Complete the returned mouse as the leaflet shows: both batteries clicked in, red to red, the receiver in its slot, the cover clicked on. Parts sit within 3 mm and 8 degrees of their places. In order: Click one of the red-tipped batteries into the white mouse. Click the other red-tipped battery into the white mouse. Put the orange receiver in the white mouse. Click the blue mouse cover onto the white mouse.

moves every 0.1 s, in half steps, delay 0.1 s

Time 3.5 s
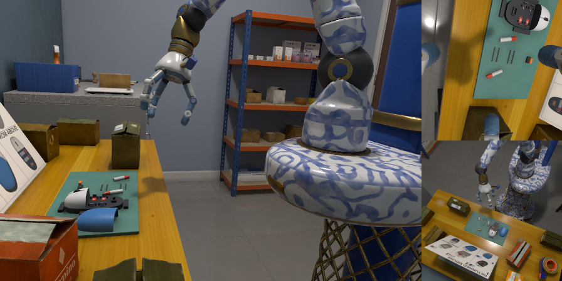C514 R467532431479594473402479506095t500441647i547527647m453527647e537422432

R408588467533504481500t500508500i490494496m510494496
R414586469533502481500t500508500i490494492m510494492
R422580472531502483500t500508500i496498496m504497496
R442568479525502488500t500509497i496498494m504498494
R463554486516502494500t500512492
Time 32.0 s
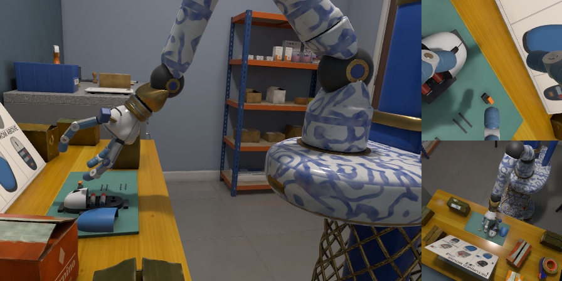C514 R435552406431570481443465574113t500435650i556532650m444532650e515436415

hold
hold
R499500502501500498500t500501500i500500499m500500499
R497502505503498495500t500511500i495497500m505497500
R494504508507494490500t500514500i490494500m510494500
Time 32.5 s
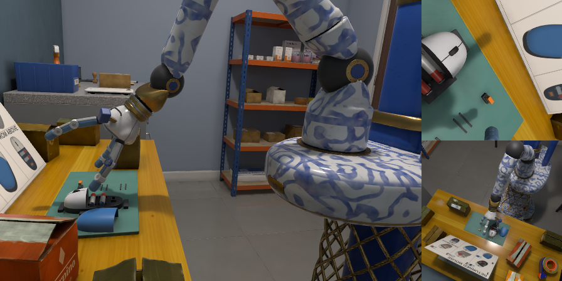C514 R434552406432571481443465574142t500419647i570540647m430540647e515436415

R495506511509492487500i490494500m510494500
R492504514512492484500t500507500i491495500m509495500
R491506516513492482500t500505500i491495500m509495500
R491508516513490482500t500505500i491494500m509495500
R491508516513490482500t500505500i491494500m509495500
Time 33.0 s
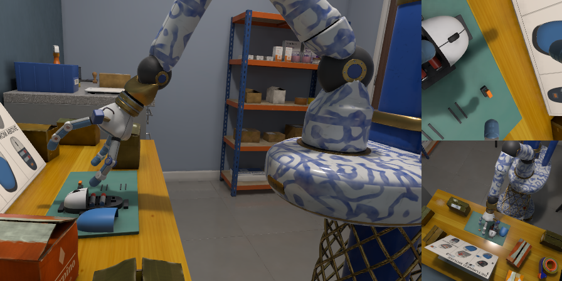C514 R433554409442580484434466567115t500434647i557533647m443533647e514436422

R488506516513490482500t500506500i491495500m509495500
R488504516513488482500t500507500i490495500m509495500
R488504516511488481500t500508500i490495500m510494500
R490506515508490481500t500508500i490494500m510494500
R491508513508490481500t500508500i490494500m510494500
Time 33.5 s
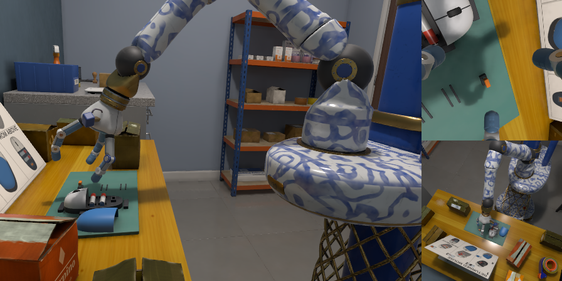C514 R430556413459591489421471555085t500445647i542524647m458524647e511446444

R491508513510488482500t500508500i490494500m511494500e482540529
R490506515509488480500t500509500i489494500m511494500e481540521
R490506515508488481500t500512500i489494500m511494500e479538509
R491508513508488481500t500512500i489493500m511493500e478536504
R491508513508488481500t500512500i489493500m512493500
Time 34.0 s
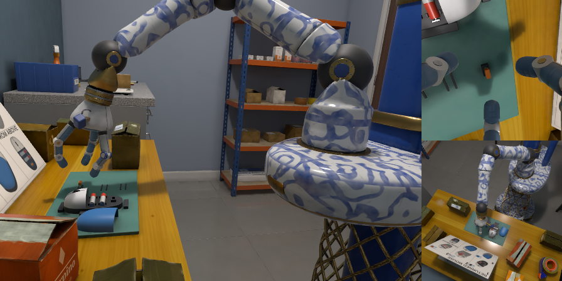C514 R428558417477597493412482543053t500460647i527516647m473516647e506456448

R490508515509488480500t500513500i493496500m507496500
R491508513507488480500t500513499i494497499m506497499
R491506513507488480500t500513499i496498499m504498499
R492508511507490483500t500503498i493496497m508496497
R493514510505492486500t500510495i482489491m518489491
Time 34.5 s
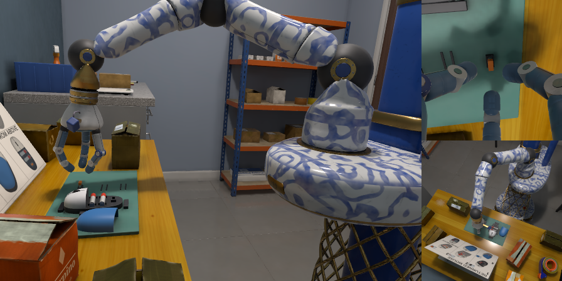C514 R426560421495600498405496532024t500479646i517510647m483510647e500466445

R495518507503494492500t500503500i500500501m500500501
R498518503t500507499i494497497m505497497
R500514500t500495503i508505504m491505504
Rt500497501i503502501m496502501
Rt500498502i506504503m494504503
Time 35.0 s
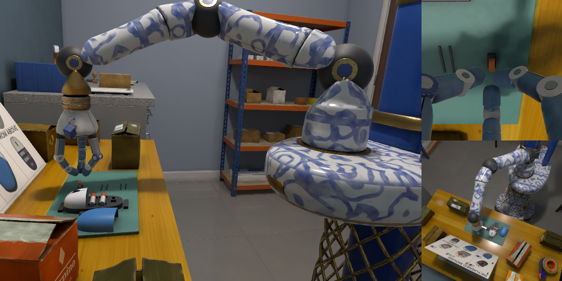C514 R426564422500600500404500529009t500484645i509505644m491505644e498470444

R500500500
hold
R500502500
R501512496
R502522494501498498500
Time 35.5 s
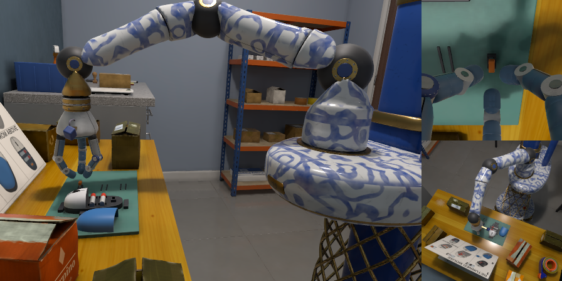C514 R426565422500600500404500529019t500482647i515509646m485509646e497470444

R501524496
R500520497
R500512500
R500506500
hold
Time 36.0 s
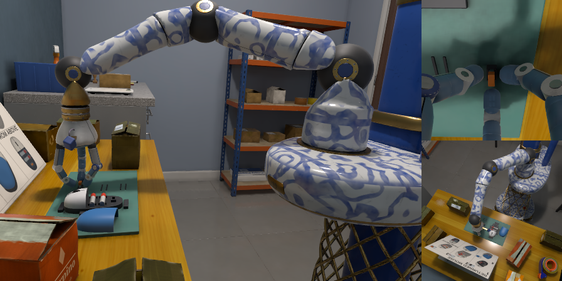C514 R426570421500600501404500528019t500482647i515509646m485509646e496473443

hold
R500500500t500503500i498498500m502498500
Rt500505500i496497500m504497500
Rt500505500
Rt500505500i496497500m504498500
Rt500505500i496498500m504498500
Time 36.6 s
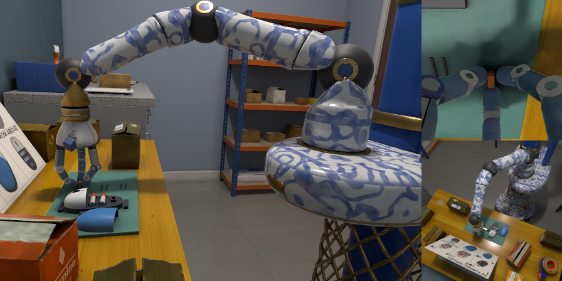C514 R426570421500600501404500528010t500487647i511506647m489506647e496473443

Rt500505500i496498500m504498500
Rt500501499i499499499m501499499
Rt500503498i495496497m505497497
Rt500507496i491494494m509495494
Rt500509495i489493493m511494493
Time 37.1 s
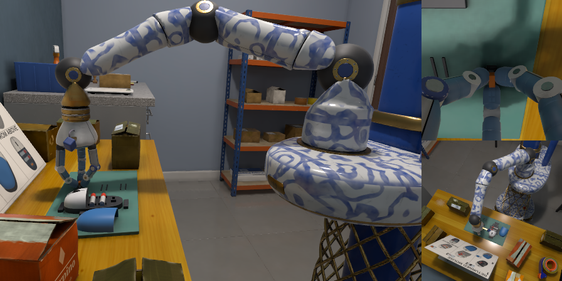C514 R426570421500600501404500528006t500489647i510505646m491505646e496473443

Rm510494494
hold
hold
R500498500
R500494500
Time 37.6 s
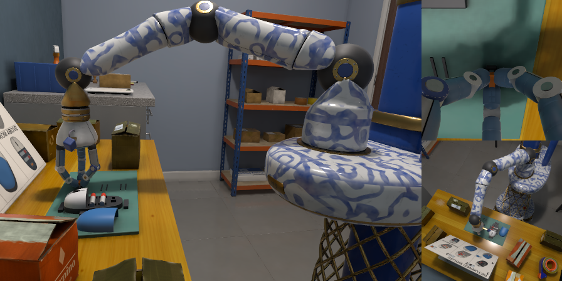C514 R426570421500600501404500528004t500490646i509505646m491505645e496473443

R500488500
R500486500
R500486500
R503486500499500502500
R513482492493498503500
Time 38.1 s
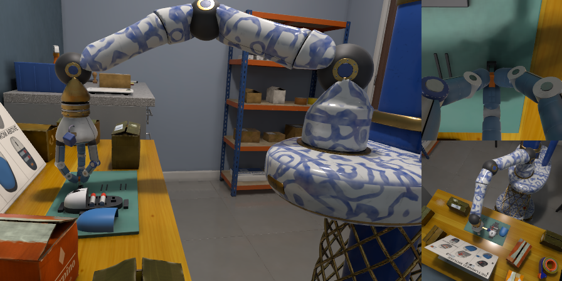C514 R426567421500600500404500528004t500490646i509505646m491505645e497471443

R528480481485496507500m508495495e526468536
R554482465475494514500e547452562
R580486449465492519500
R596488440457490523500
R594492439457490523500
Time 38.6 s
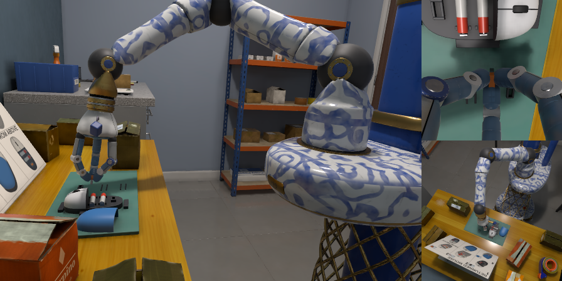C514 R441563410487596476403492523004t500490646i509505646m491505645e510458458

R575498452465492519500
R550508467476494513500
R525514481487496505500
R509514494
hold
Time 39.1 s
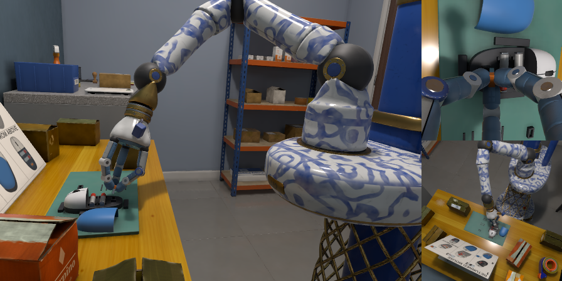C514 R453564402479589459403486521004t500490646i509505646m491505645e517458467

R500502500
hold
R500500500
hold
R500502503
R500506503
R499508502499502502500i491492494m508496496
R500506500
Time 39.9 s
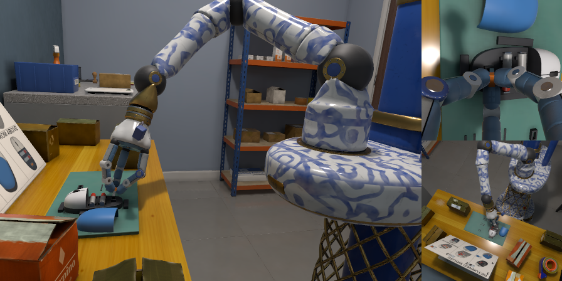C514 R453565403479588458403487521004t500490646i509505646m491505645e517459467

R502504501500500500500
R500504503
R500504503
R502502504
R504502505
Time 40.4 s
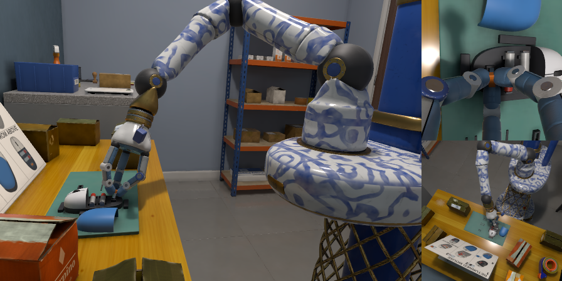C514 R453566403478588458403486521004t500490646i510504646m492505645e517459468

R502502504501500498500
R500500500511502491500e487488474
R496500495522506483500
R493500493529506479500t500507496i491494495m505496497
R491498491532506479500t500506497i493495496m503497498
